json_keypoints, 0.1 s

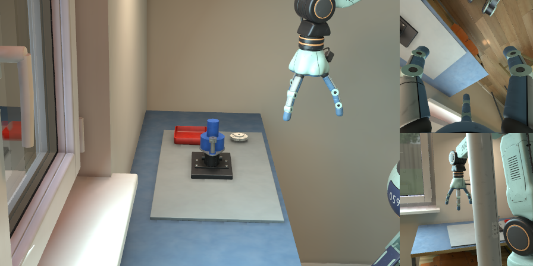R 391 25 293, 0 0 -100, 0 100 0, 142, tips 0 -82 147, 71 41 147, -71 41 147. Base. Camera 1174 1397 781, -33 -88 -34, -94 34 3
{"arm": {"points": [390.9, 24.8, 413.2, 391.0, -56.5, 293.4, 391.0, 105.6, 293.0], "thumb": [0.0, -81.8, 146.7], "index": [70.7, 40.8, 146.7], "middle": [-70.7, 40.7, 146.7]}, "base": [0.0, 0.0, 0.000]}

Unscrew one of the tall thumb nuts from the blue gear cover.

{"arm": {"points": [390.9, 22.2, 413.3, 391.0, -58.8, 293.3, 391.0, 103.3, 293.3]}, "base": [0.0, -19.7, 0.000]}
